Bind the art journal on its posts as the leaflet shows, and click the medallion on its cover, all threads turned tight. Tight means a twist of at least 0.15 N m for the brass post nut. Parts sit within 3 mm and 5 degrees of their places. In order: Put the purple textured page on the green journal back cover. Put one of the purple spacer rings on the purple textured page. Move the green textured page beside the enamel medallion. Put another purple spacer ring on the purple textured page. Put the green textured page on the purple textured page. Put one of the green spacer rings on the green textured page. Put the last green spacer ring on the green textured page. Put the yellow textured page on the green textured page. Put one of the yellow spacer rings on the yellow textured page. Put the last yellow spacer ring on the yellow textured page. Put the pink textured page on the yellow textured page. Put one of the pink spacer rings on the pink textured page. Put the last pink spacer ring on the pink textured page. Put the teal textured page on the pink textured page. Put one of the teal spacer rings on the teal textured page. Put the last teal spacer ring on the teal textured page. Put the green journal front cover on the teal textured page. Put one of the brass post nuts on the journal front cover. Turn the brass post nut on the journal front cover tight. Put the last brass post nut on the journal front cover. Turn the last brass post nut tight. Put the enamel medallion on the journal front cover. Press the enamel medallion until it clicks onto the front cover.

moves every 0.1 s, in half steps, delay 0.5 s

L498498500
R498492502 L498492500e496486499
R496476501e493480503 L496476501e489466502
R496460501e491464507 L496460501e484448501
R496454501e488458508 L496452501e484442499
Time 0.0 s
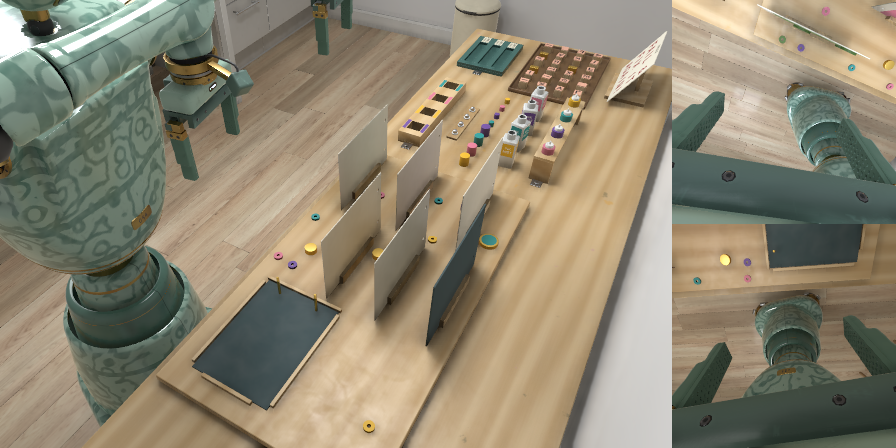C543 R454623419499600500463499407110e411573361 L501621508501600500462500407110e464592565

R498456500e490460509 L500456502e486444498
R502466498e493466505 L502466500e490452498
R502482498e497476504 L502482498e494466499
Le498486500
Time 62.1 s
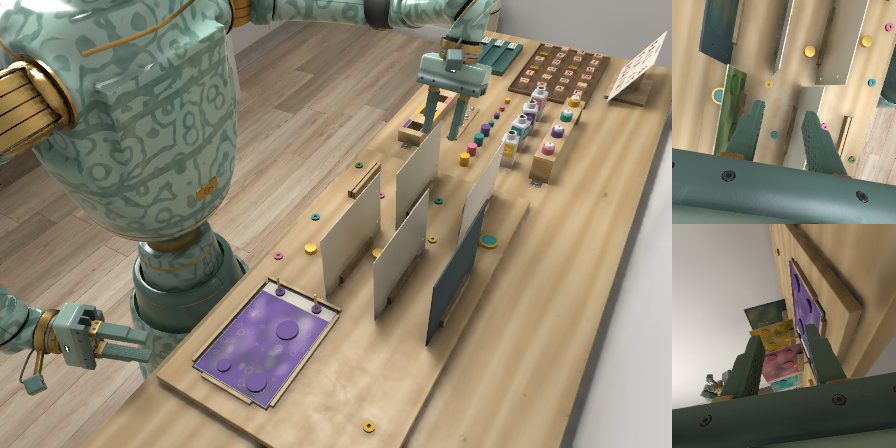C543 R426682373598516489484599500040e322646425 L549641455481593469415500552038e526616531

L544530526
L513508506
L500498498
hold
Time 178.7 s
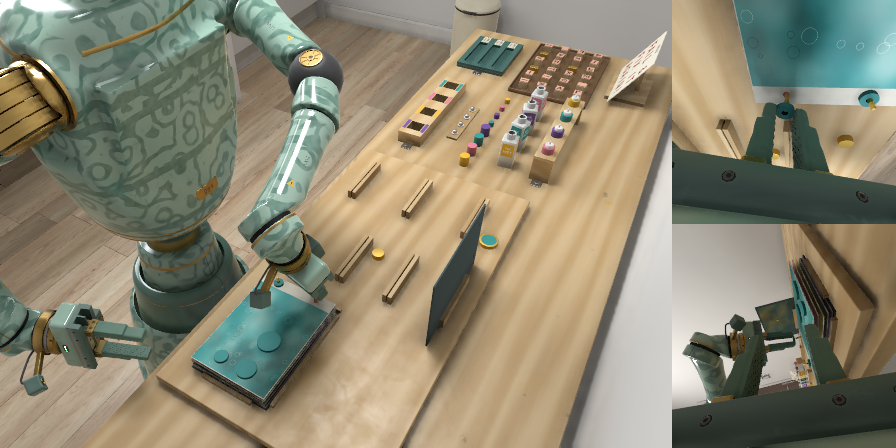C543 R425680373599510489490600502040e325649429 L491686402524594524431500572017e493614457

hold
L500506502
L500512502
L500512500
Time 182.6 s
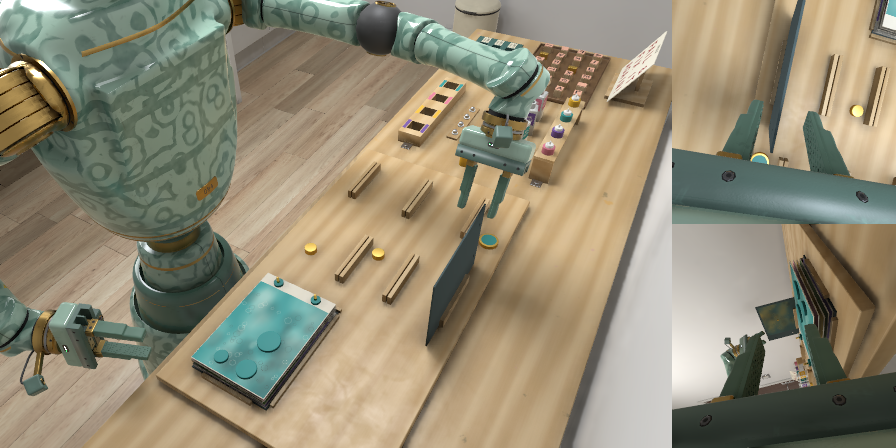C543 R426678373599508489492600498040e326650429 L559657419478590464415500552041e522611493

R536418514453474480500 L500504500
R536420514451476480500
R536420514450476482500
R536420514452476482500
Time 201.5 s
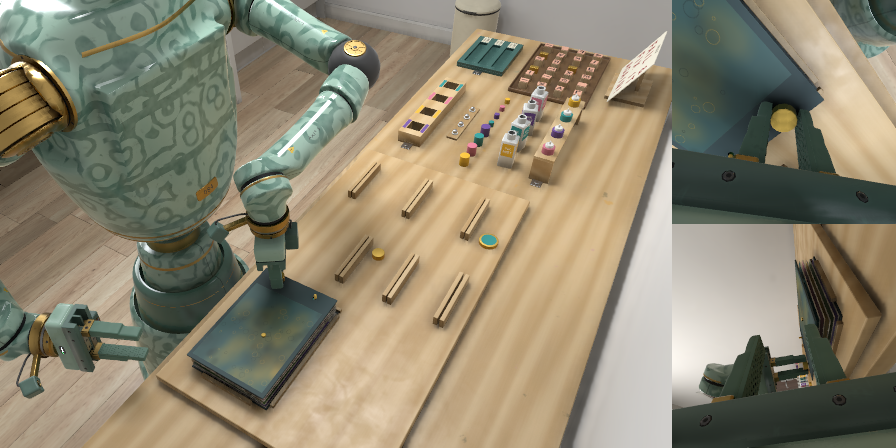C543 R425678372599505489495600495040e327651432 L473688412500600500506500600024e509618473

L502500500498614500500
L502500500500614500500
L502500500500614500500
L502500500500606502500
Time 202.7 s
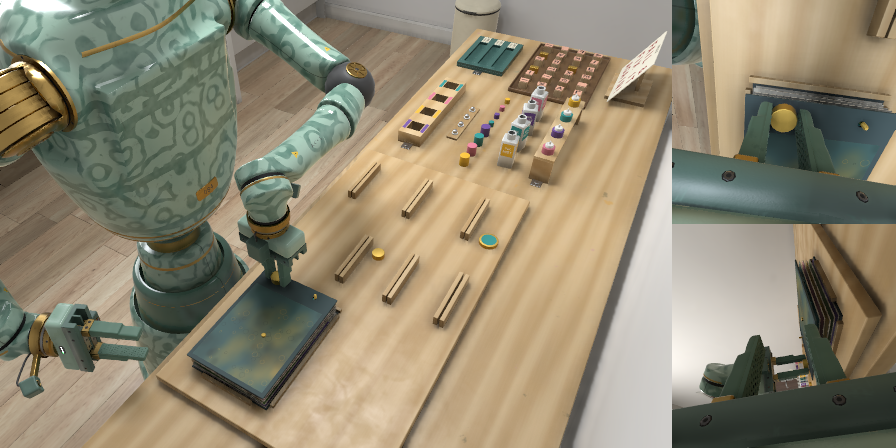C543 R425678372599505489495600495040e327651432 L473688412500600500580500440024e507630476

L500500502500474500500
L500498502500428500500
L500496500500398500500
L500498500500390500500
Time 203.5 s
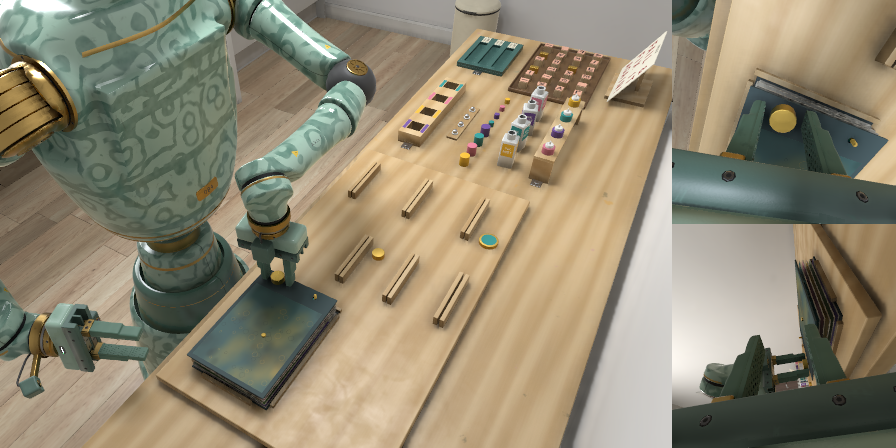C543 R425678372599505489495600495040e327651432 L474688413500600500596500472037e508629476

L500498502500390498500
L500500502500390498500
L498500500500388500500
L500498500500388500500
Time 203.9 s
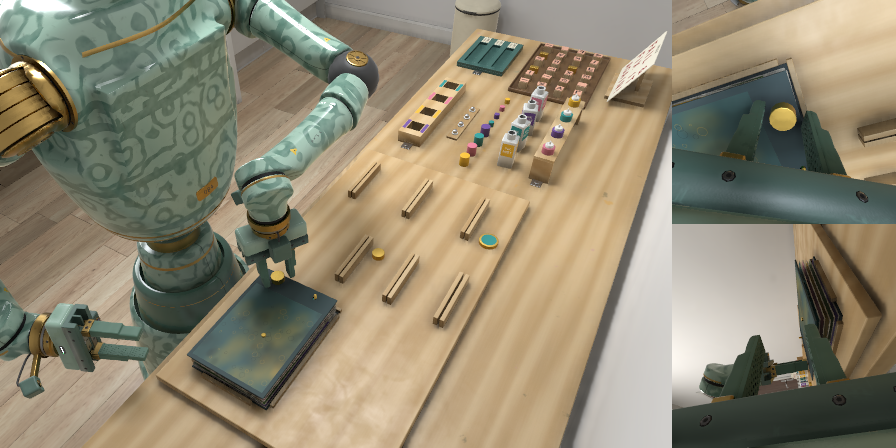C543 R425678372599505489495600495040e327651432 L473688412500600499584500555037e509624475

L500498500500388500500
L500498500500388500500
L500500500500388500500
L500500500500388500500
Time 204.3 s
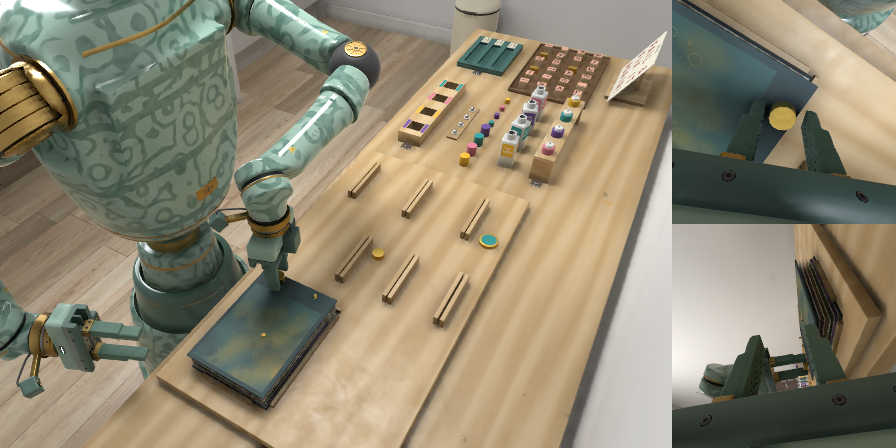C543 R425678372599505489495600495040e327651432 L473688413500600500514500599037e510619474

L500498500500388500500
L500498502502388500500
L498498502502390500500
L500498500500390500500
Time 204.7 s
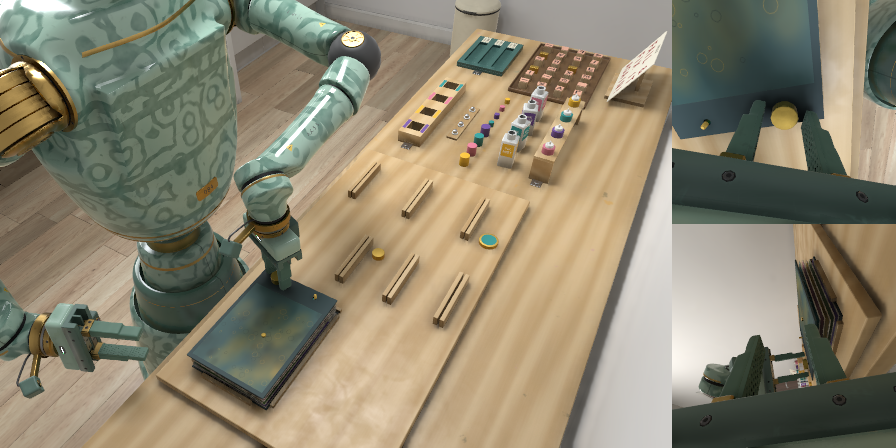C543 R425678372599505489495600495040e327651432 L473688412500600499434501575037e510613472

L500500500500388500500
L500500500500388500500
L500498500500388500500
L500498500500388500500
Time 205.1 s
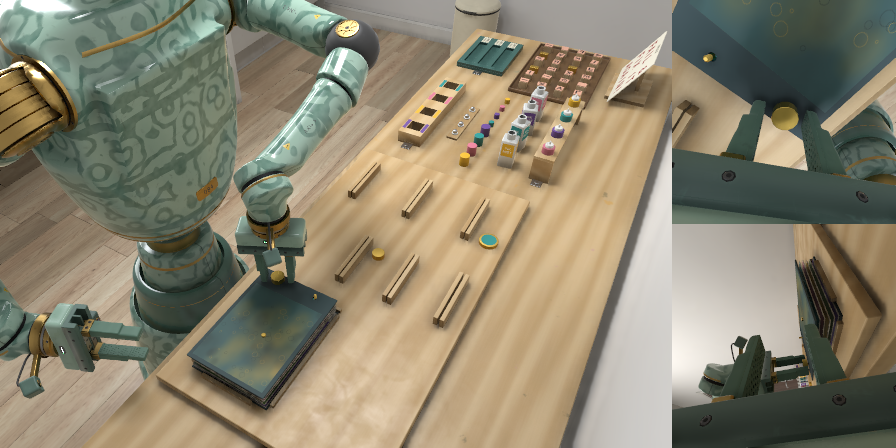C543 R425678372599505489495600495040e327651432 L473688413500600500400500499037e509608470

L500498502500388500500
L500498502500388500500
L498498500500414500481
L500498500500460500500
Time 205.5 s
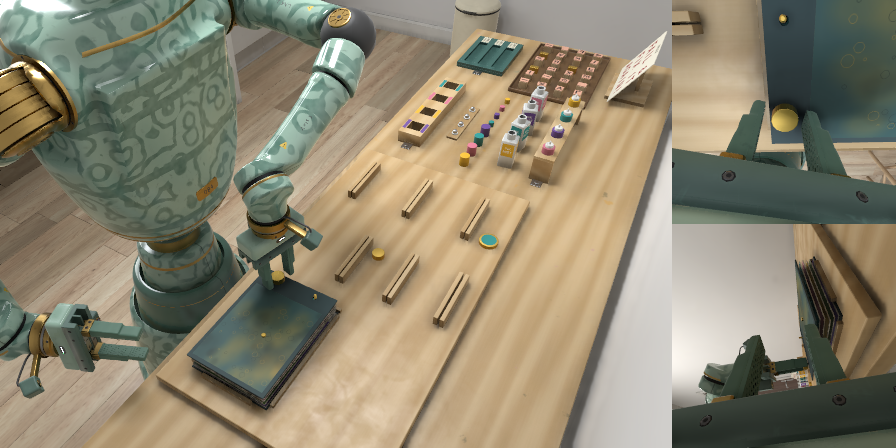C543 R425678372599505489495600495040e327651432 L473688412500600500436500423037e507601468

L500500500
hold
L500500500500526500493
L500500500500572500504
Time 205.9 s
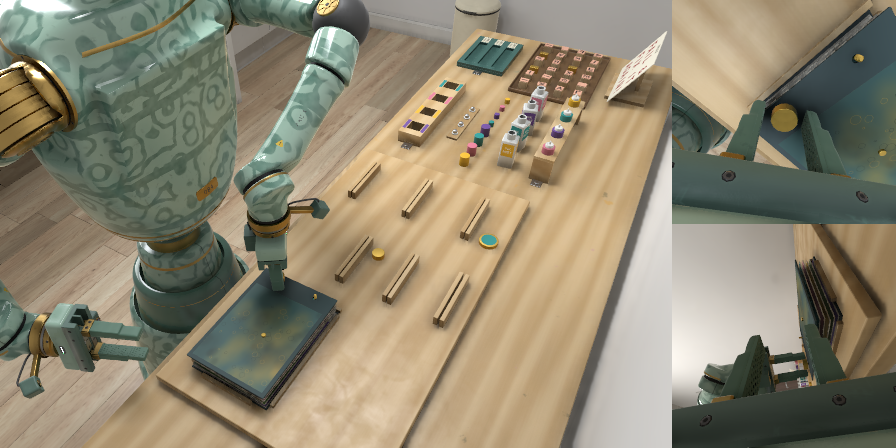C543 R425678372599505489495600495040e327651432 L473688412500600500519500402024e503593465

L500500500500602500500
L500500500500612500500
L500500502500612500500
L500500502500612500500
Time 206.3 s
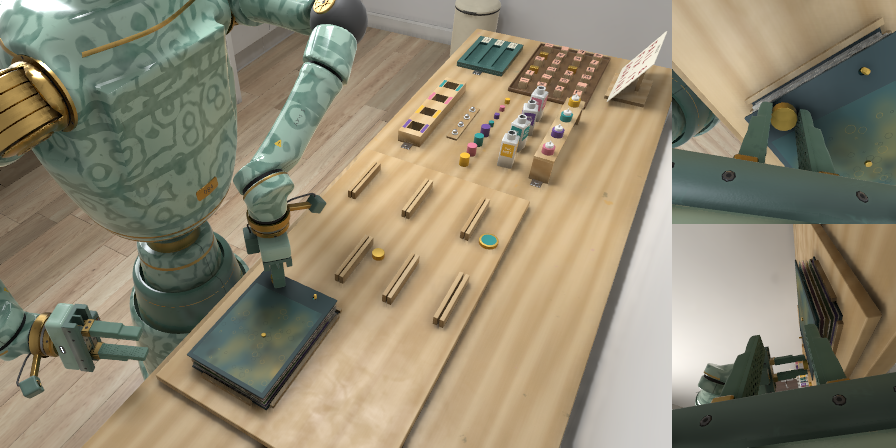C543 R425678372599505489495600495040e327651432 L473688412500600500520500402024e503593465

L500500502500612502500
L500500502500612502500
L502500502500612500500
L502500502500612500500
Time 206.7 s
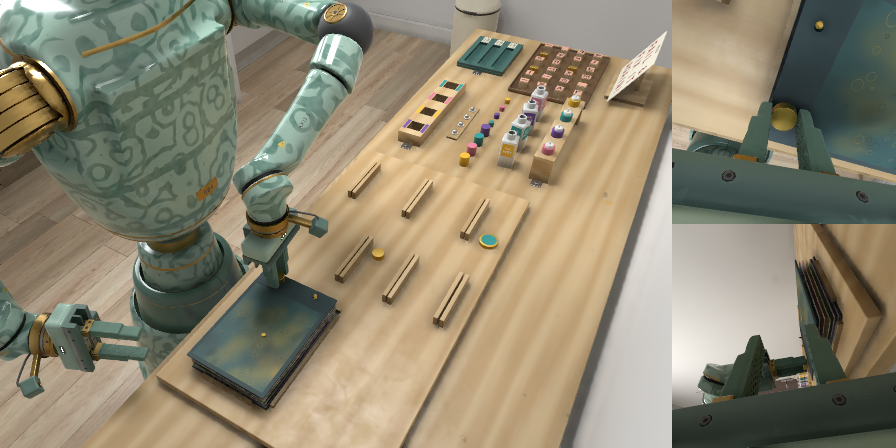C543 R425678372599505489495600495040e327651432 L473688412500600500447500415024e506599467

L502500502500610500500
L502500502500610500500
L502500502500612500500
L502500502500612500500
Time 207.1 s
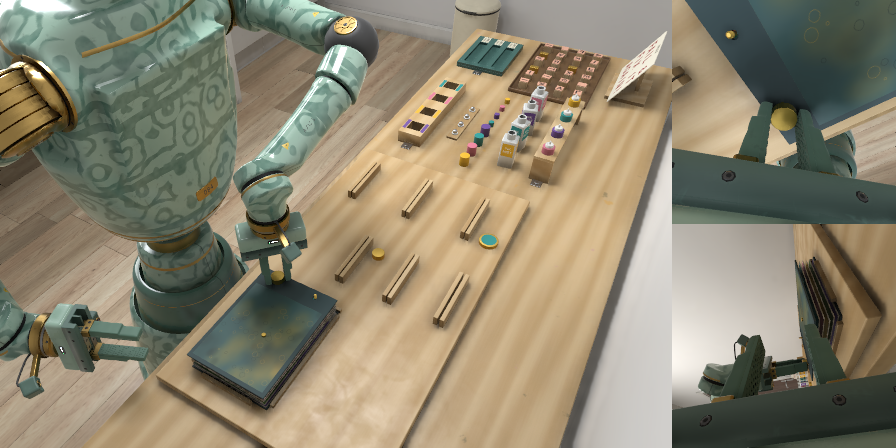C543 R425678372599505489495600495040e327651432 L473688412500600500400500496024e509607470

L502500502500612500500
L502500502500612500500
L502500502500612500500
L502500502500612500500
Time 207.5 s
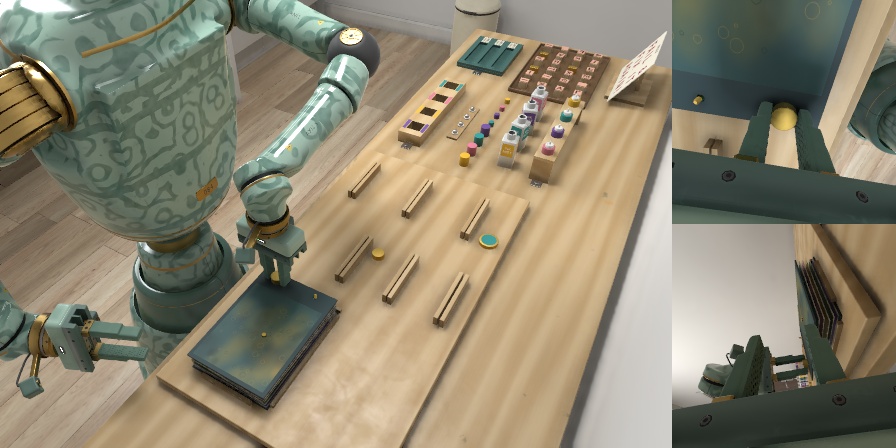C543 R425678372599505489495600495040e327651432 L473688412500600500431500572024e509613472

L502500502500612500500
L502502500500612500500
L502502500500612500500
L502502500500612500500
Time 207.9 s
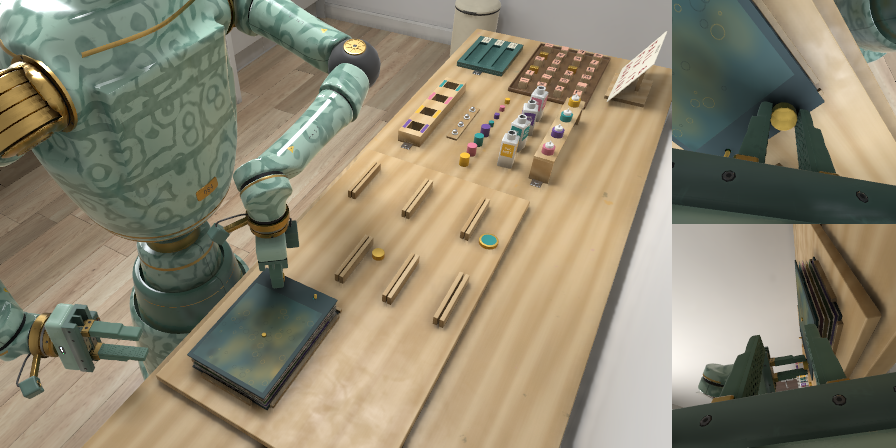C543 R425678372599505489495600495040e327651432 L473688412500600500499500600024e509617473

L502502500500612500500
L502502500500612502500
L502502500500612502500
L502502500500610500500
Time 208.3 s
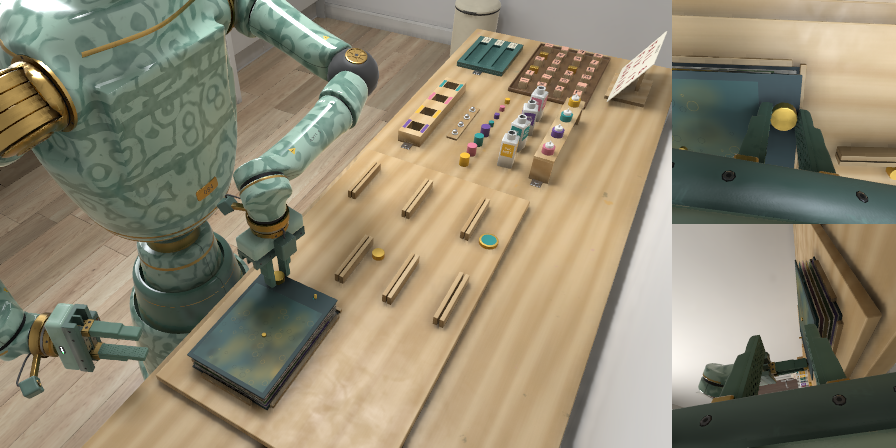C543 R425678372599505489495600495040e327651432 L473688412500600500575500566024e509622474

L500502500500586500500
L500502500500540500500
L500502500500510500500
hold
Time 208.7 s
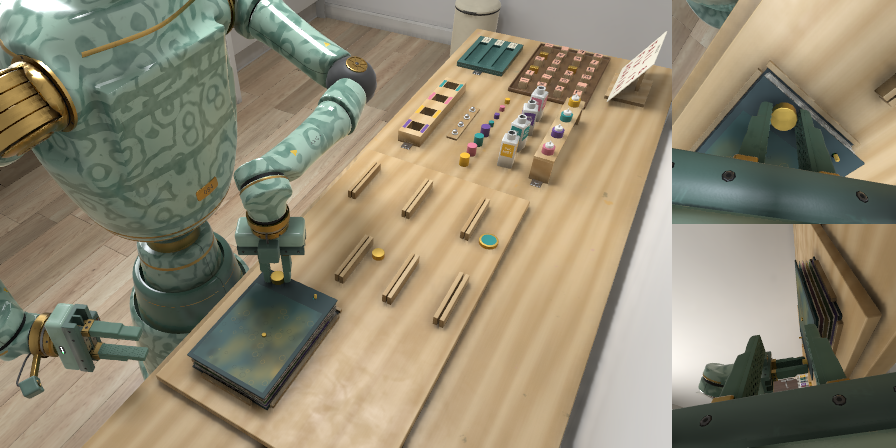C543 R425678372599505489495600495040e327651432 L473688412500600500599500486024e508627475

hold
L500502502500498500513
hold
L500500500
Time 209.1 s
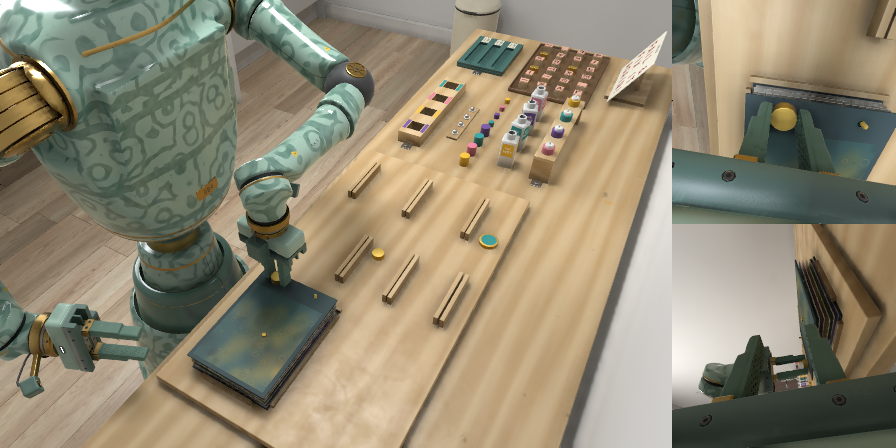C543 R425678372599505489495600495040e327651432 L473688412501600500580500440024e507630476

hold
L500498500500474500500
L500498500500428500500
L500498500500398500500
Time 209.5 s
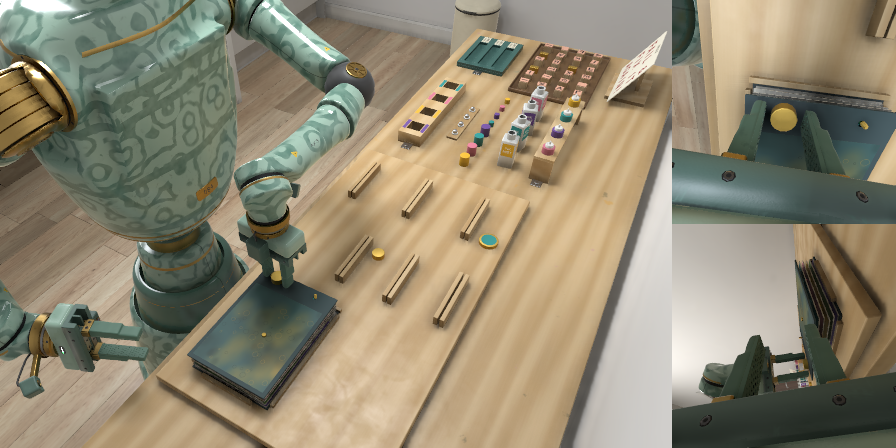C543 R425678372599505489495600495040e327651432 L473688413501600500580500440037e507630476

L498500502500390500500
L498500502500388500500
L500498500500388500500
L500498500500388498500
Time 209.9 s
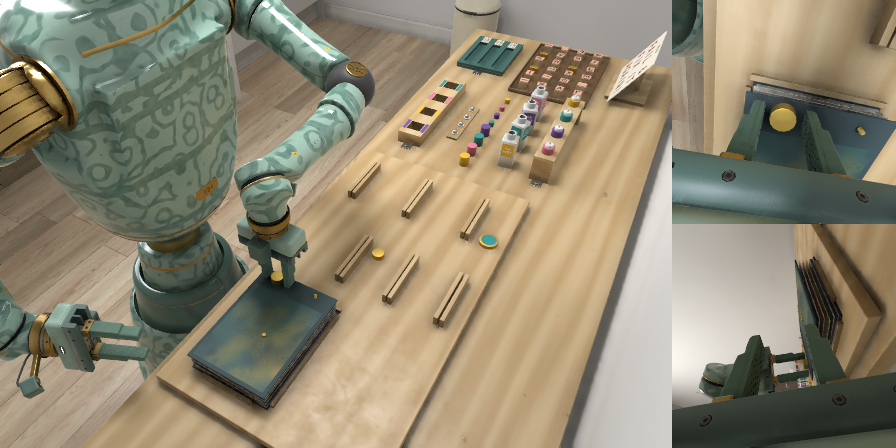C543 R425678372599505489495600495040e327651432 L474688412500600500588500453037e507629476

L500500500500388498500
L500498500500388500500
L500498500500388500500
L498498500500390500500
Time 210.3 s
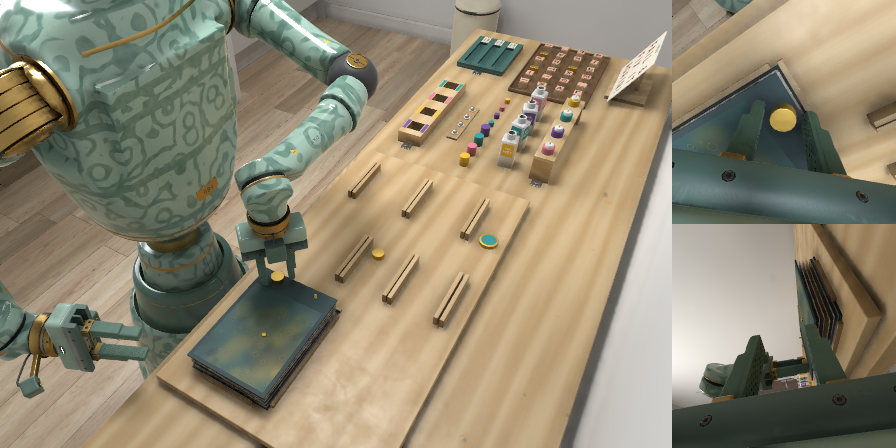C543 R425678372599505489495600495040e327651432 L473688413500600500594500535037e509625475

L500498500500390500500
L500500500500388500500e501484496
L500500500500388500500
L500498502502388500500
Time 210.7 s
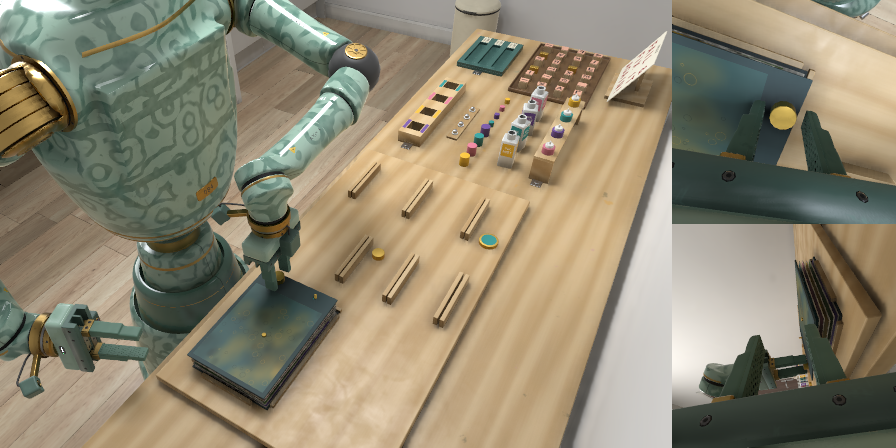C543 R425678372599505489495600495040e327651432 L473688413500600500524500597037e510619474

L500498502502388500500
L500500500500388500500
L498498500500388500500
L500498500500388500500
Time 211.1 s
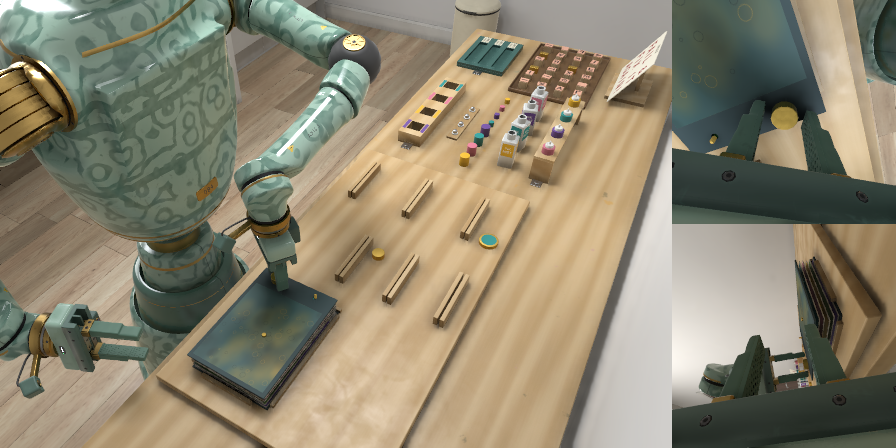C543 R425678372599505489495600495040e327652432 L473688412500600499451501587037e510615473

L500500500500388500500
L500500500500390500500
L500498500500390500500
L500498502500388500500
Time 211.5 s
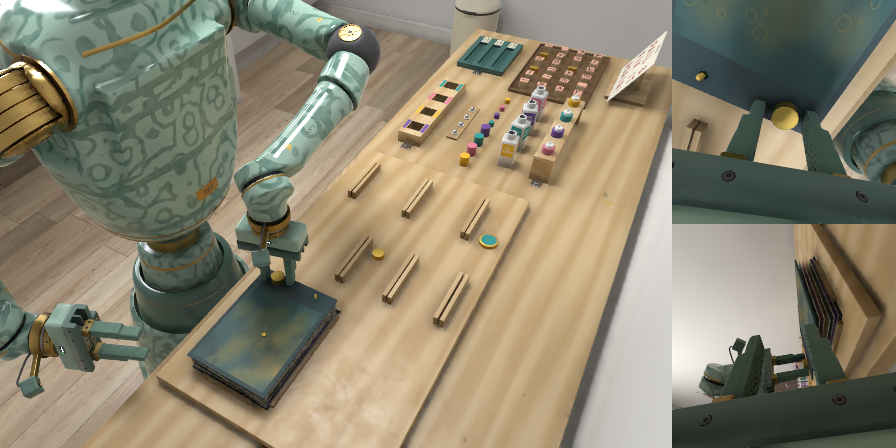C543 R425678372599505489495600495040e327651432 L473688412500600500402500520037e509610471

L500498502500388500500
L500498500500388500500
L500498500500388500500
L500500500500414500481
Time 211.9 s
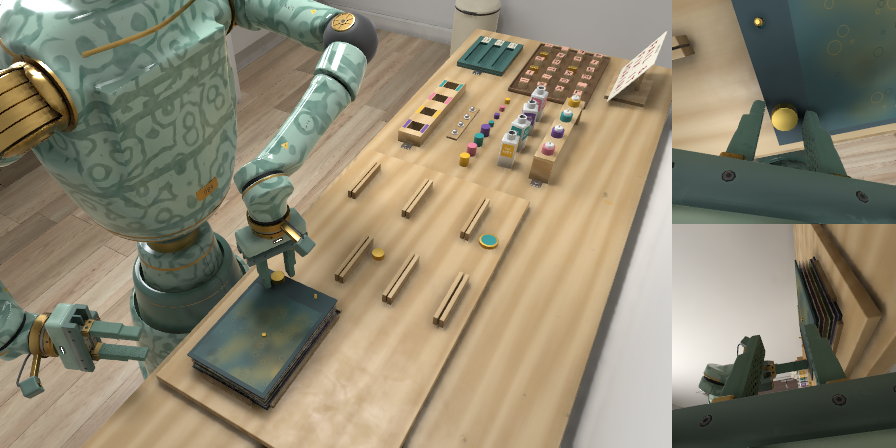C543 R425678372599505489495600495040e327652432 L473688412500600499428500431037e507602468

L498500500500460500500
L500498500
hold
L500498500500526500500
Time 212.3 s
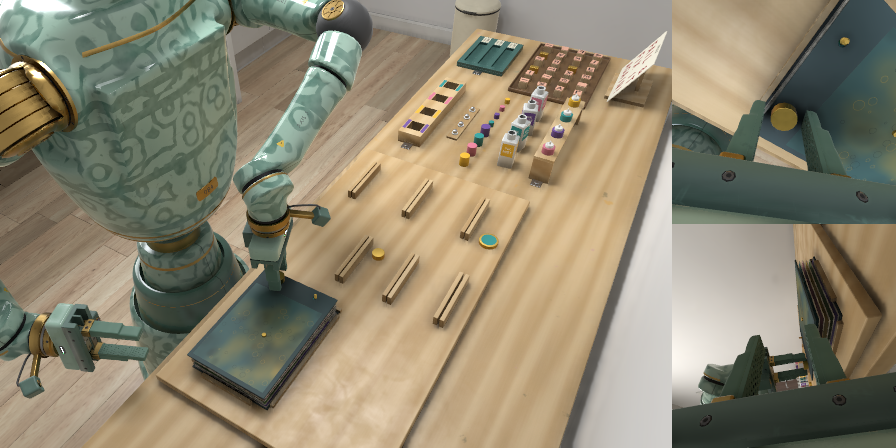C543 R425678372599505489495600495040e327652432 L473688412500600500495500400037e505597467

L500498500500572500493
L500498500500602500504
L500500502500610502500
L500498502500612502500
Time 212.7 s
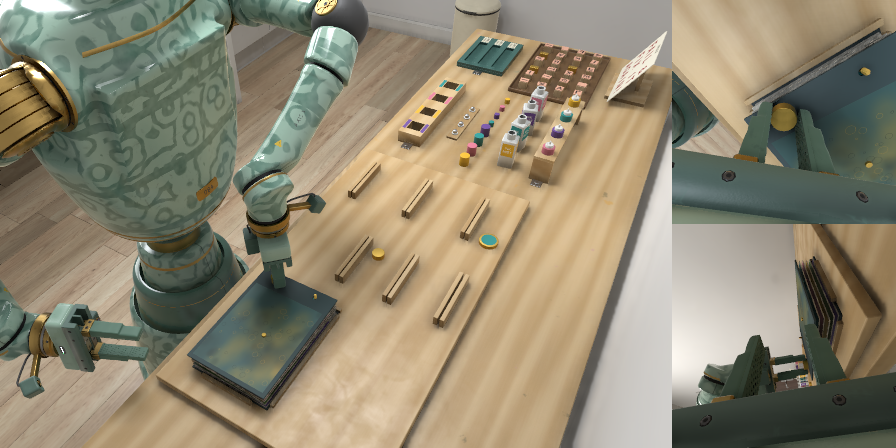C543 R425678372599505489495600495040e327652432 L473688412500600500523500403024e504594465

L500498502500612500500
L500498502500612500500
L500500502500612500500
L500500502500612500500
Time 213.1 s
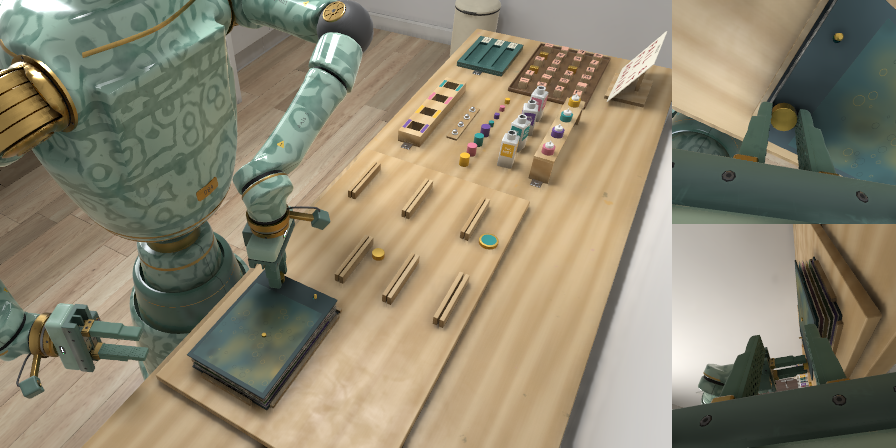C543 R425678372599505489495600495040e327651432 L473688412501600500467500406024e506598467

L502500502500612500500
L502498502500612500500
L502500502500612500500
L502500502500612500500
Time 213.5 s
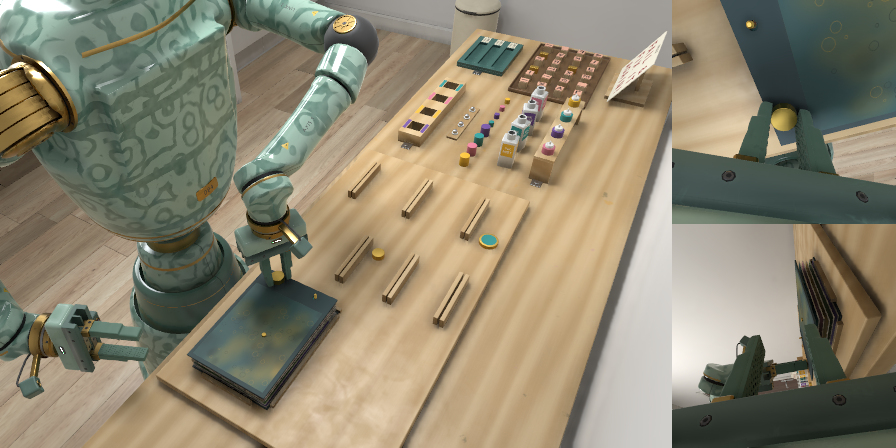C543 R425678372599505489495600495040e327651432 L473688412500600500407500464024e508605469

L502500502500612500500
L504500503500612500500
L504500503500612500500
L504500503500612500500
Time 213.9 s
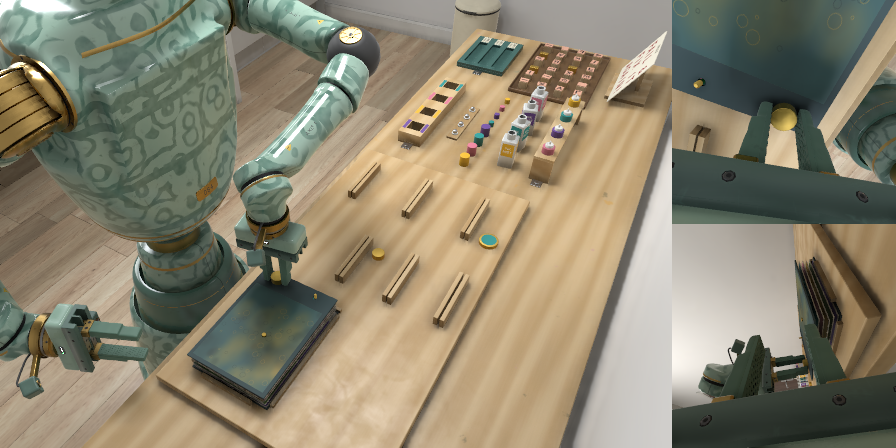C543 R425678372599505489495600495040e327651432 L473688412500600500412500547024e509611471

L504500503500612500500
L504500501500610498500
L504500501498610498500
L502500500498612500500
